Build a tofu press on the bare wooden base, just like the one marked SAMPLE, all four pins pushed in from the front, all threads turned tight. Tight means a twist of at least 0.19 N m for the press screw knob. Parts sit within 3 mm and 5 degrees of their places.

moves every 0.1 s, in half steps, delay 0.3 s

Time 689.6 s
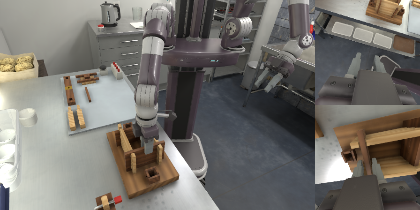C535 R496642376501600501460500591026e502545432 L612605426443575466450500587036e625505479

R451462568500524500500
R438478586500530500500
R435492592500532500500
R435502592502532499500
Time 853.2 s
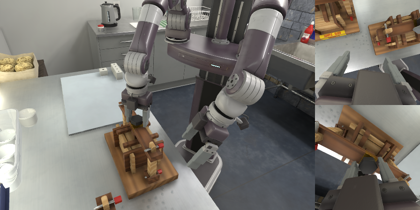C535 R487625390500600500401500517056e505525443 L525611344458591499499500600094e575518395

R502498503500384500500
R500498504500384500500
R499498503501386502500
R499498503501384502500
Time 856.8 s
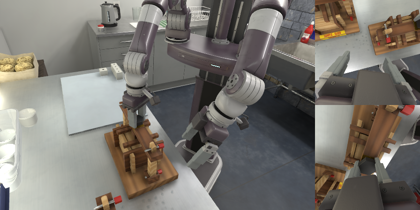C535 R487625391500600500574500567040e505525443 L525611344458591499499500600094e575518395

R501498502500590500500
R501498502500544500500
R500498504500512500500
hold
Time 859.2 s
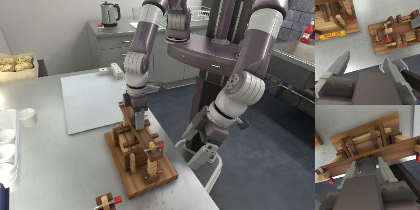C535 R487625391500600500450500587056e505525443 L525611344458591499499500600094e575518395

R499498503500384500500
R500498504501386502500
R499498503501384502500
R501498502501384502500
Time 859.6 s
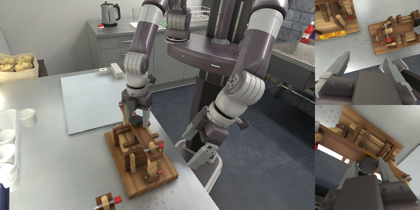C535 R487625390500600500401500517056e505525443 L525611344458591499499500600094e575518395

R501498502501384502500
R499498503500386500500
R499498503500384500500
R499498503501384502500
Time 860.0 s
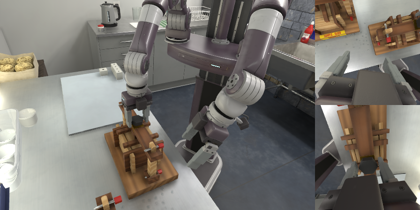C535 R487625390499600500424500435056e505525443 L525611344458591499499500600094e575518395

R502498503501384502500
R502498503501386502500
R499498503500410500500
R499498503500456500500
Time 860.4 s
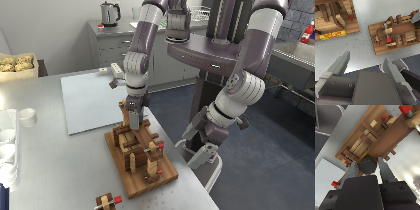C535 R487625390500600500500500400056e505525443 L525611344458591499499500600094e575518395

R499498503500490500460
R501500502500500500460
R501498502500500500460
R500498504500500500490
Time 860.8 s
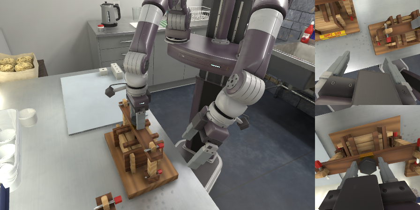C535 R487625390500600500540501408048e505525443 L525611344458591499499500600094e575518395

R500500504500526500490
R499500503500574500490
R499500503499606498500
R500500504499614498500
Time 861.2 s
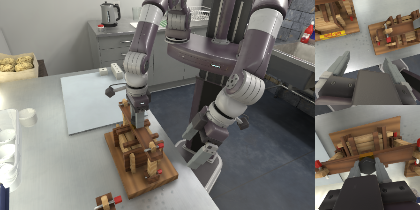C535 R487625390500600500533501406040e505525443 L525611344458591499499500600094e575518395

R502500503497616499500
R501500502497616499500
R499500503499616498500
R499500503499616498500
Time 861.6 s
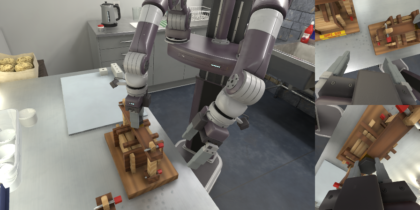C535 R487625390499600501453500412040e505525443 L525611344458591499499500600094e575518395

R500500504497618499500
R500500504497616499500
R499500503497616499500
R499500503497616499500
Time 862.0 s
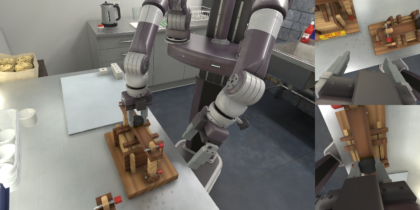C535 R487625390499600501402499479040e505525443 L525611344458591499499500600094e575518395

R499500503497616499500
R501500502499616498500
R501500502499616498500
R500500504497618499500
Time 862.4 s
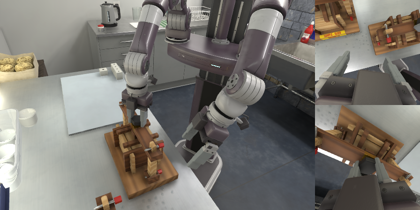C535 R487625390499600501421499562040e505525443 L525611344458591499499500600094e575518395

R500500504497616499500
R501500502499616498500
R501500502499616498500
R501500502500616500500
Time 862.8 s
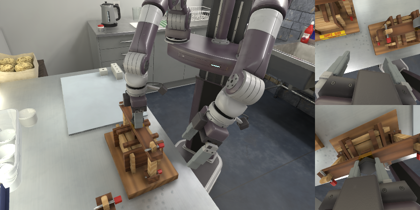C535 R487625391500600500497500600040e505525443 L525611344458591499499500600094e575518395

R501500502500616500500
R501498502500618500500
R501498502500616500500
R501500502500616500500
